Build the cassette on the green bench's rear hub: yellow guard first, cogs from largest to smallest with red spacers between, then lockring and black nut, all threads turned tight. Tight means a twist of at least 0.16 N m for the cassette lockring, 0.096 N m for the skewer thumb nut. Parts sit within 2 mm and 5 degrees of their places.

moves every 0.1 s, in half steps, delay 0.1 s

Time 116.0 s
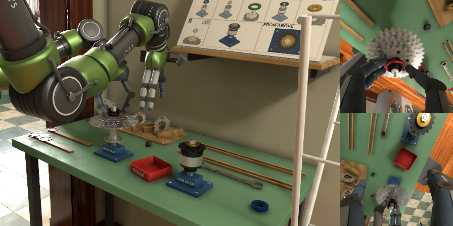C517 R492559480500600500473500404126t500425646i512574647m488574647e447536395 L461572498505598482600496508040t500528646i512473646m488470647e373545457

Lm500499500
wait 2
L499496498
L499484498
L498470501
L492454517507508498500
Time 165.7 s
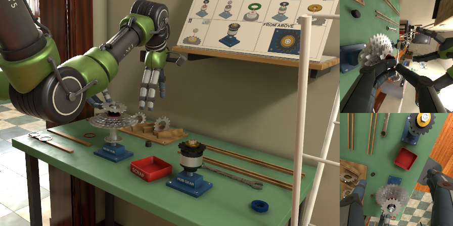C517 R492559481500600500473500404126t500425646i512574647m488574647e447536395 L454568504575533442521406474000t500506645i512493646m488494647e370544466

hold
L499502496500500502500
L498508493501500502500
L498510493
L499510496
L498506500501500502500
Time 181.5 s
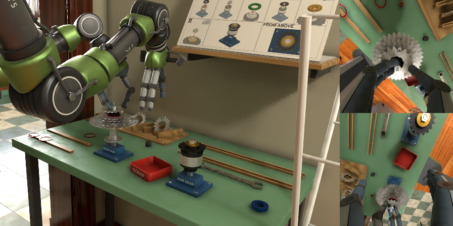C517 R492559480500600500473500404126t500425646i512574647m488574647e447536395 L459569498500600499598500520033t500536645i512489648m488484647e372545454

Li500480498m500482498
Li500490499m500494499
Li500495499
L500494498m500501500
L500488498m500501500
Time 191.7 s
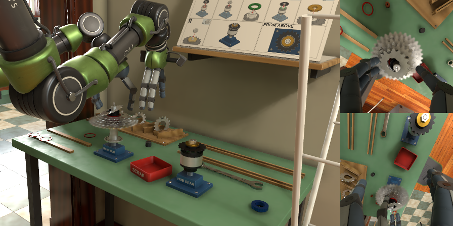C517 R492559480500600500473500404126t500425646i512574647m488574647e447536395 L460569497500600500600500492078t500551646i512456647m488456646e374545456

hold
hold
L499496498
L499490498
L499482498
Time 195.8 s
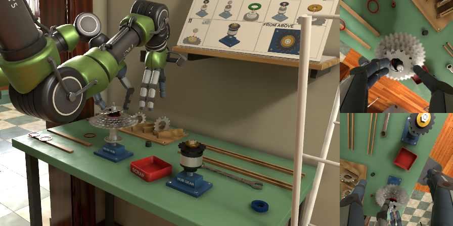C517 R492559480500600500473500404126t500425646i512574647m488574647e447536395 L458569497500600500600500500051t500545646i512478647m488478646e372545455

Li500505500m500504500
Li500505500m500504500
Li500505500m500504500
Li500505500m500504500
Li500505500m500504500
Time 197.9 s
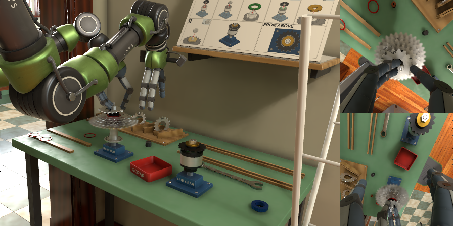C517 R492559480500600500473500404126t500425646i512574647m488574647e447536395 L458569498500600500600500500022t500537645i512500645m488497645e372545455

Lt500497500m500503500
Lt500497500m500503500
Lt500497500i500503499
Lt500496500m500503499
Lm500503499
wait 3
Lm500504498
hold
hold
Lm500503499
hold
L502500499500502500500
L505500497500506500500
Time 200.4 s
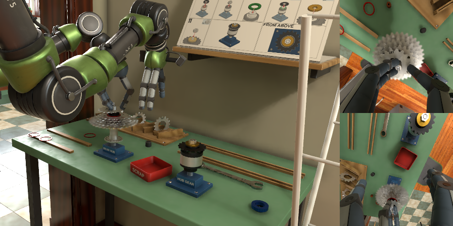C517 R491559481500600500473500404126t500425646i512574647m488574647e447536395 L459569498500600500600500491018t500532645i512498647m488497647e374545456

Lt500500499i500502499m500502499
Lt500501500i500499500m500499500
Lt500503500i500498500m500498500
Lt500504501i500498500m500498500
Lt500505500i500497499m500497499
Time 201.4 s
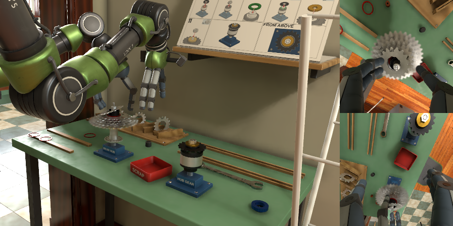C517 R492559480500600500473500404126t500425646i512574647m488574647e447536395 L460569497499600500600501492079t500555646i512460645m488458645e374545456

Lt500497500i500501502
Lt500494500m500503501
Lt500493500
Lt500493500
Lt500493500
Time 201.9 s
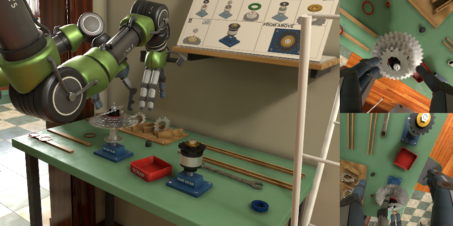C517 R492559480500600500473500404126t500425646i512574647m488574647e447536395 L460569497499600500600500492078t500551646i512456647m488456647e374545456

hold
hold
hold
L498492500
L498482500
L500472498
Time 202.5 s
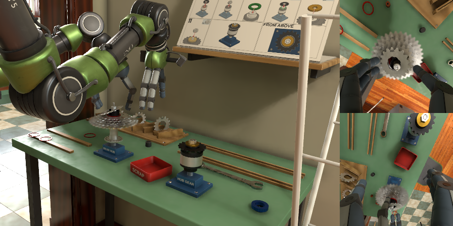C517 R492559480500600500473500404126t500425646i512574647m488574647e447536395 L460569497499600500600501492072t500545646i512456647m488456647e374545456

L500466498
L499470498
L499476498
hold
hold
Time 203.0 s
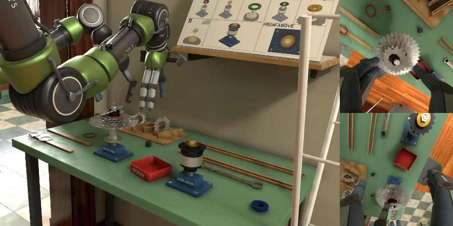C517 R492559480500600500473500404126t500425646i512574647m488574647e447536395 L460563497500600500600500492072t500545646i512456647m488456647e376544457

hold
hold
L492498500500508498500
L487500501500516498500
L485512501500518498500
L490524500500514500500
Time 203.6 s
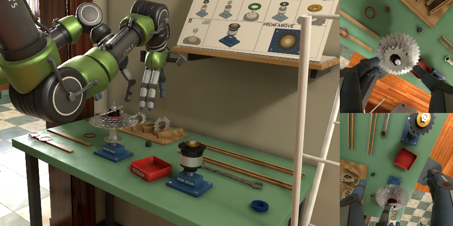C517 R492559480500600500473500404126t500425646i512574647m488574647e447536395 L459562498500600500599500486072t500545646i512456647m488456647e376544457

L494528499
L497524497
L499520498
L499516498
L499510498
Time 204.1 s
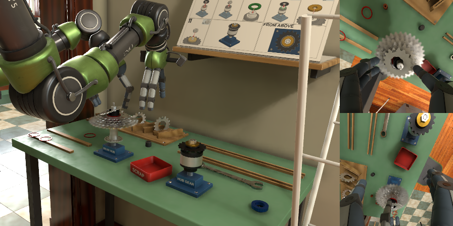C517 R492559480500600500473500404126t500425646i512574647m488574647e447536395 L458568498500600500598500482072t500545646i512456647m488456647e374545456

L499504498
hold
Li500504500m500504500
Lt500501500i500505500m500505500
Li500505500m500505500
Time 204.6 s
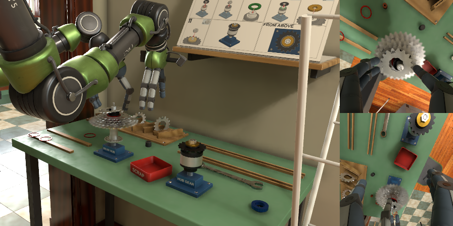C517 R492559480500600500473500404126t500425646i512574647m488574647e447536395 L458569498500600500598500482071t500545646i512458647m488458647e373545456

Li500505500m500505500
Li500505500m500505500
Li500505500m500505500
Li500505500m500505500
Li500505500m500505500
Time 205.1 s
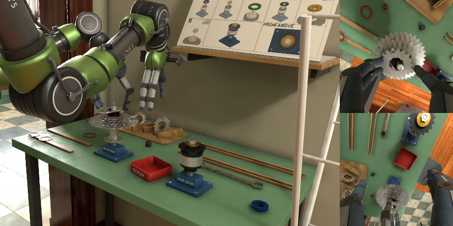C517 R492559480500600500473500404126t500425646i512574647m488574647e447536395 L458569498500600500598500482064t500546646i512465647m488465647e373545456

Li500505500m500505500
Li500505500m500505500
Li500505500m500505500
Li500505500m500506500
Li500505500m500506500
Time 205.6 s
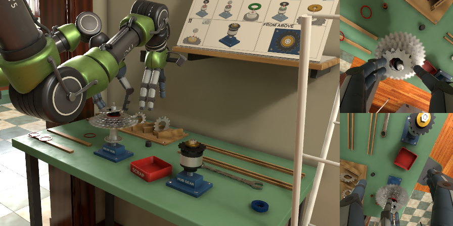C517 R492559480500600500473500404126t500425646i512574647m488574647e447536395 L458569498500600500598500482057t500546646i512472647m488472647e373545456

Li500505500m500506500
Li500505500m500506500
Li500505500m500506500
Li500505500m500506500
Li500505500m500506500
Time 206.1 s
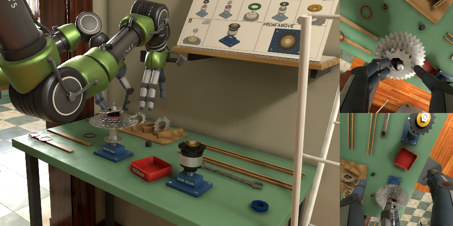C517 R492559480500600500473500404126t500425646i512574647m488574647e447536395 L458569498500600500598500482049t500546646i512479647m488481647e373545456

Li500505500m500506500
Li500505500m500506500
Li500505500m500506500
Li500505500m500506500
Li500505500m500506500
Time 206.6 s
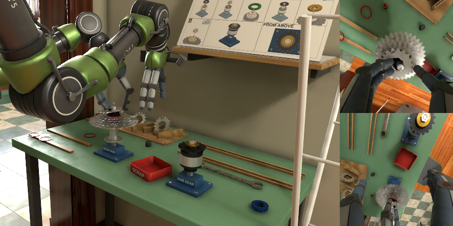C517 R492559480500600500473500404126t500425646i512574647m488574647e447536395 L458569498500600500598500482042t500546646i512486647m488489647e373545456

Li500506500m500506500
Li500506500
Li500506500
Lt500497500i500502499m500503499
Lt500493500i500503498m500505498
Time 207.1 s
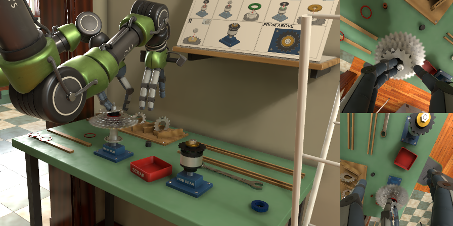C517 R492559480500600500473500404126t500425646i512574647m488574647e447536395 L458569498500600500598500482035t500546646i512493647m488495647e373545456

Lt500495500i500502500m500500499
Lt500499500i500502500m500501500
Lt500496499i500505499m500502499
Lt500496499
Lt500497500i500499501m500498501
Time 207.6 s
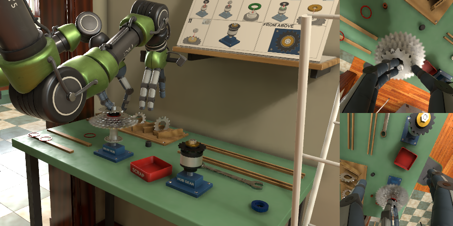C517 R492559480500600500473500404126t500425646i512574647m488574647e447536395 L458569498500600500598500482025t500541645i512498646m488499646e373545456

Lt500495500i500498501
Lt500495500m500497501
Lt500495500
Lt500495500
Lt500498500i500502499m500502499
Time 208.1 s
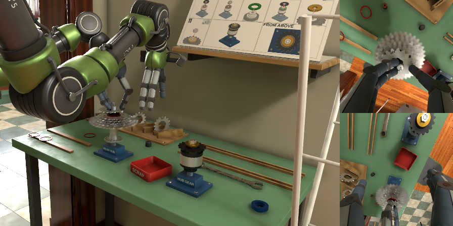C517 R492559480500600500473500404126t500425646i512574647m488574647e447536395 L458569498500600500598500482022t500535645i512496647m488497646e373545456

Lt500495499i500505498m500504498
hold
hold
hold
Li500503499
hold
Lm500501500
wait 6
L500500498500496500500
L502500499500494500500
L505500497500490500500
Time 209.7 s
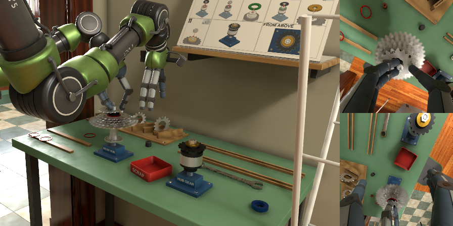C517 R492559480500600500473500404126t500425646i512574647m488574647e447536395 L458569498500600500598500482019t500535645i512498646m488500645e373545456

L507498498500490500500i500504498m500502499
L507498496500488500500m500503499
L509498498500490500500
L507500498500490500500m500505498
L504500499t500498500i500506497
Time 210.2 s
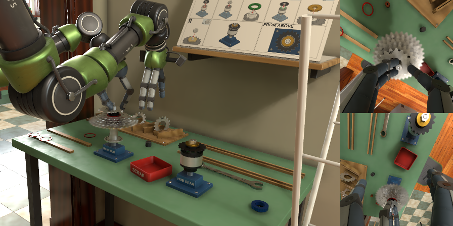C517 R491559481500600500473500404126t500425646i512574647m488574647e447536395 L459569497500600500599500490018t500532645i512496647m488498646e373545456

L503500497500500498500m500504498
L503498497500504498500i500505498m500505498
L505498497
L505498497500500500500i500504498m500504498
Lt500499500i500502499m500502499
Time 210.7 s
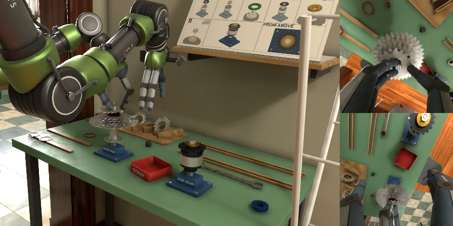C517 R492559481500600500473500404126t500425646i512574647m488574647e447536395 L459569497500600499600500491018t500532645i512496647m488498646e373545456

Lt500501500i500500499m500499500
Lt500503500i500499500m500498500
L502500499t500505500i500498500m500497500
Lt500506500i500497499m500497499
Lt500512500i500483498m500483499
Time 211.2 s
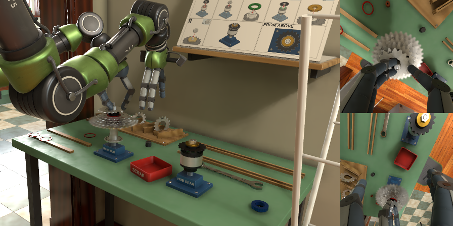C517 R492559480500600500473500404126t500425646i512574647m488574647e447536395 L459569497500600499600500491023t500534645i512493647m488494647e374545456

Lt500519501i500464498m500463499
Lt500519501i500468500m500467500
Lt500511500i500477500m500476500
Lt500502500i500491500m500490500
Lt500496499i500497500
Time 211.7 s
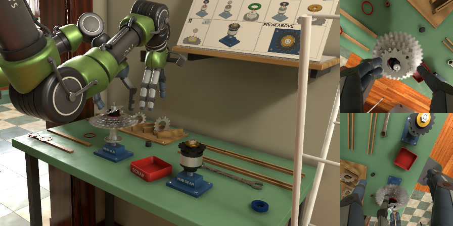C517 R492559480500600500473500404126t500425646i512574647m488574647e447536395 L460569497500600499600500491075t500554646i512461646m488462646e374545456

Lt500494500m500499500
Lt500493500
Lt500493500
hold
L499496498
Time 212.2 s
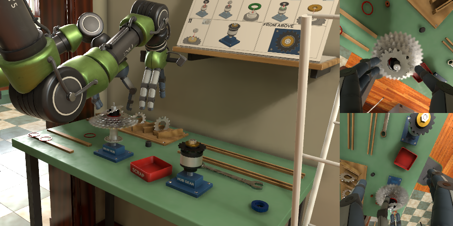C517 R492559480500600500473500404126t500425646i512574647m488574647e447536395 L460569497500600499600500491074t500548646i512456646m488456646e374545456

L499490498
L499482498
L499472498
L499466498
L499470498
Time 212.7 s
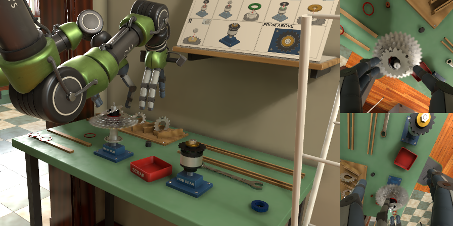C517 R492559480500600500473500404126t500425646i512574647m488574647e447536395 L460567497500600499600500491072t500545645i512456646m488456646e374545456

L499478498
L499486498
hold
hold
hold
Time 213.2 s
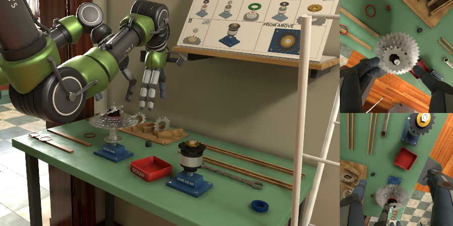C517 R492559480500600500473500404126t500425646i512574647m488574647e447536395 L460562497500600499600500491072t500545645i512456646m488456646e376544457

L492504500502498500500
L487508501
L487518501
L492524500
L496526499
L499522498
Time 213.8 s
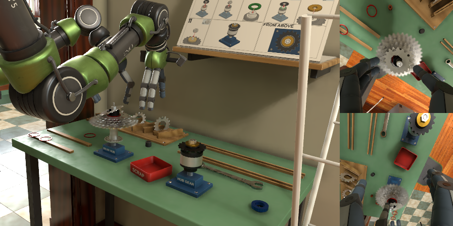C517 R492559480500600500473500404126t500425646i512574647m488574647e447536395 L458565498500600500600500492072t500545645i512456646m488456646e374545456

L499516498
L499512498
L499508498
hold
hold
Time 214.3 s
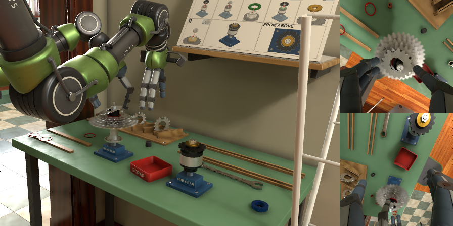C517 R492559480500600500473500404126t500425646i512574647m488574647e447536395 L458569498500600500600500492072t500545645i512456646m488456646e373545455

Li500504500m500504500
Li500505500m500505500
Li500505500m500505500
Li500505500m500505500
Li500505500m500505500
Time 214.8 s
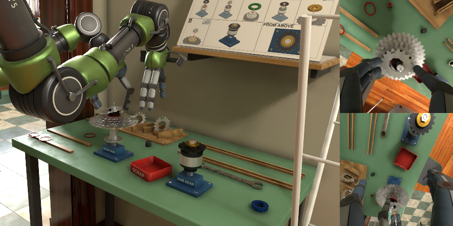C517 R492559480500600500473500404126t500425646i512574647m488574647e447536395 L458569498500600500600500492068t500545645i512460646m488460646e372545455

Li500505500m500505500
Li500505500m500505500
Li500505500m500505500
Li500505500m500505500
Li500505500m500505500
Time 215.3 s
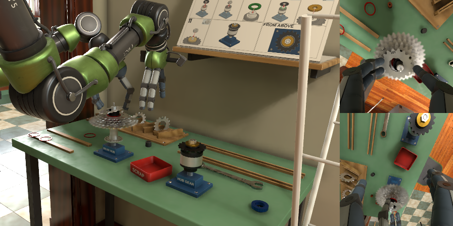C517 R492559480500600500473500404126t500425646i512574647m488574647e447536395 L458569498500600500600500492061t500545645i512467646m488467647e372545455

Li500505500m500505500
Li500505500m500505500
Li500505500m500505500
Li500505500m500505500
Li500505500m500505500
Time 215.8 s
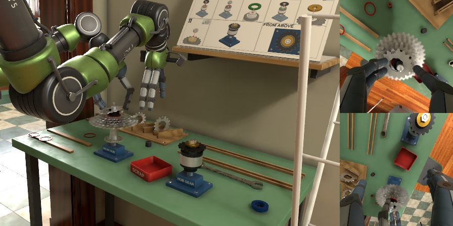C517 R492559480500600500473500404126t500425646i512574647m488574647e447536395 L458569498500600500600500492054t500545645i512474646m488474647e372545455

Li500505500m500505500
Li500505500m500505500
Li500505500m500505500
Li500505500m500505500
Li500505500m500505500
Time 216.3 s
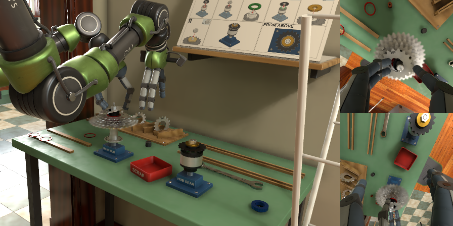C517 R492559480500600500473500404126t500425646i512574647m488574647e447536395 L458569498500600500600500492047t500545645i512482646m488482647e372545455

Li500505500m500505500
Li500505500m500505500
Li500505500m500505500
Li500505500m500505500
Li500505500m500505500
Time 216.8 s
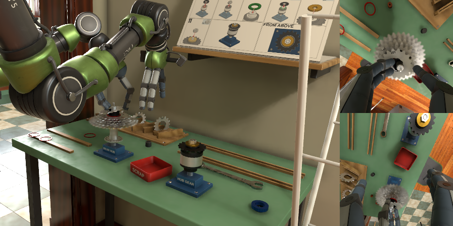C517 R492559480500600500473500404126t500425646i512574647m488574647e447536395 L458569498500600500600500492040t500545645i512489647m488489647e372545455

Li500505500m500505500
Lt500499500i500501500m500501500
Lt500495500i500501499m500502499
Lt500494500i500502498m500502498
Lt500493500i500503499m500503499
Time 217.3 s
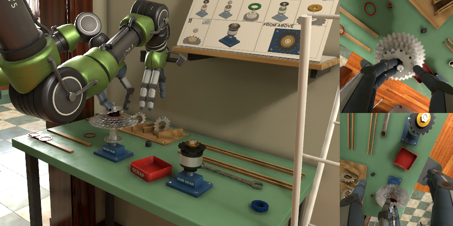C517 R492559480500600500473500404126t500425646i512574647m488574647e447536395 L458569498500600500600500492035t500545645i512493647m488493647e372545455

Lm500503499
Lt500494500
Li500501500
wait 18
L498500500
L500500498
L502500499
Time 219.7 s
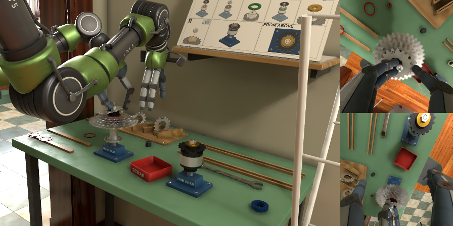C517 R492559480500600500473500404126t500425646i512574647m488574647e447536395 L458569498500600500600500492029t500542646i512496645m488497645e373545455

L505500497t500494499i500502499m500502499
L505500497
L507500498i500503499m500504499
Lt500496500i500504499
L502500499500498500500
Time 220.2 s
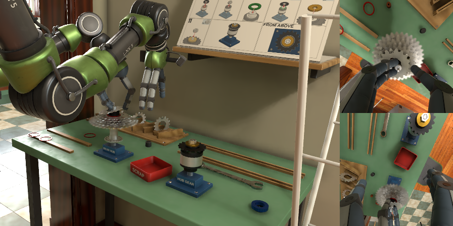C517 R492559480500600500473500404126t500425646i512574647m488574647e447536395 L459569498500600500600500492027t500540645i512496646m488495646e373545456

L500500498500500500500
L501500496500504500500
Li500504498m500506498
L503500497500500500500t500498500i500503499m500504499
Lt500499500i500501500m500501500
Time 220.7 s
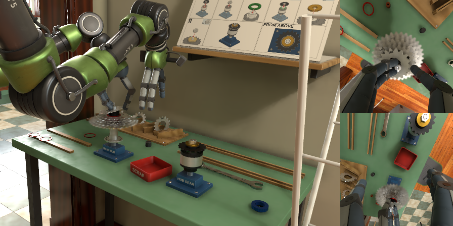C517 R492559481500600500473500404126t500425646i512574647m488574647e447536395 L459569497500600500600500491027t500539645i512495646m488495646e374545456

Lt500501500i500499500m500499500
Lt500502500i500498500m500498500
Lt500504500i500497500m500497500
L500500498t500505500i500496500m500496500
Lt500512500i500482499m500478499
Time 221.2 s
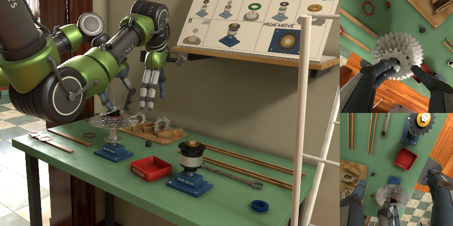C517 R492559480500600500473500404126t500425646i512574647m488574647e447536395 L460569497500600500600500492032t500541645i512493647m488492647e374545456

Lt500518500i500462498m500459497
Lt500513500i500469500m500463498
Lt500505500i500479500m500480500
L499496498t500497500i500493500m500496501
L499490498t500494500m500502501
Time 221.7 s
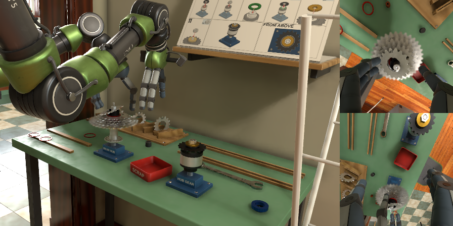C517 R492559480500600500473500404126t500425646i512574647m488574647e447536395 L460569497500600500600500492085t500558646i512459646m488454645e374545456

L499482498t500493500
L500472498t500493500
L500466498t500493500
L499470498t500494500
L499478498
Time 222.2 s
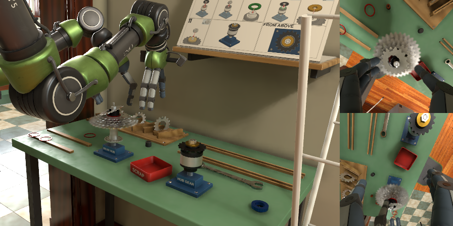C517 R492559480500600500473500404126t500425646i512574647m488574647e447536395 L460564497500600500600500492074t500548646i512457646m488456646e375544457

L499486498
hold
hold
hold
L490502500500502498500
L484506500500504498500
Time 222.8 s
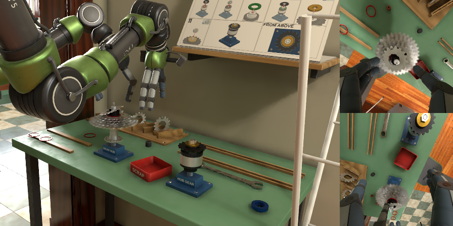C517 R492559480500600500473500404126t500425646i512574647m488574647e447536395 L460562497500600500600500492072t500545646i512457646m488456646e376544457

L484516500
L490524500500504500500
L496526499500502500500
L499522498
L500518498
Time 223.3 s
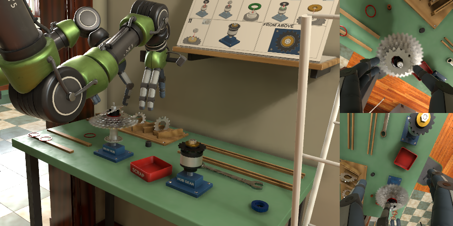C517 R492559480500600500473500404126t500425646i512574647m488574647e447536395 L458566498500600500599500490072t500545646i512457646m488456646e373545456

L500514498
hold
hold
hold
Lt500496500i500504500m500504500
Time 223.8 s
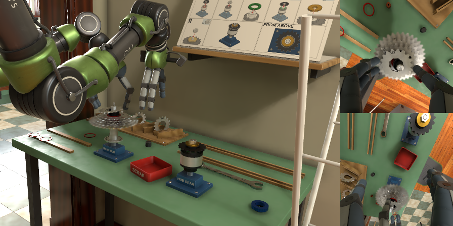C517 R492559480500600500473500404126t500425646i512574647m488574647e447536395 L458569498500600500599500490072t500545646i512457646m488456646e372545455

Lt500495500i500505500m500505500
Lt500500499i500505500m500505500
Lt500502500i500505500m500505500
Li500505500m500505500
Li500505500m500505500
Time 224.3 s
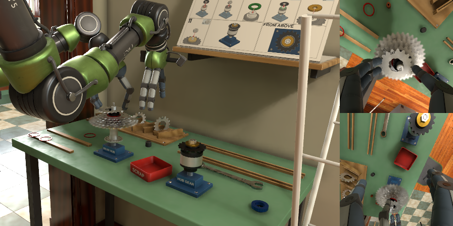C517 R492559480500600500473500404126t500425646i512574647m488574647e447536395 L458569498500600500599500490065t500543645i512461646m488461646e372545455

Li500505500m500505500
Li500505500m500505500
Li500505500m500505500
Li500505500m500505500
Li500505500m500505500
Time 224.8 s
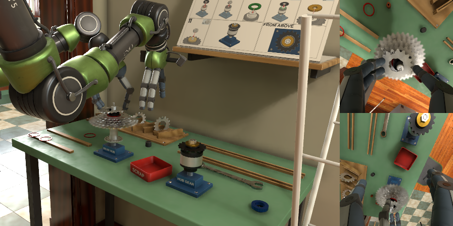C517 R492559480500600500473500404126t500425646i512574647m488574647e447536395 L458569498500600500599500490059t500544645i512469646m488468647e372545455

Li500505500m500505500
Li500505500m500505500
Li500505500m500505500
Li500505500m500505500
Li500505500m500505500
